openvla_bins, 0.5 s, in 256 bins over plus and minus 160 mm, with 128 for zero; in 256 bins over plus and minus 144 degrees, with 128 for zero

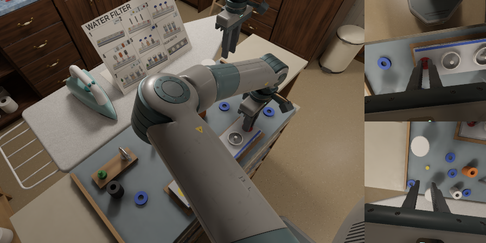R 171 -258 836, 4 55 83, -72 60 -36, 32. L 232 14 794, 3 55 83, -72 59 -37, 15. Base. Camera 738, -3 -55 -83

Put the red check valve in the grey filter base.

128 128 128 128 128 128 63 128 128 128 128 128 128 50 128 128 128
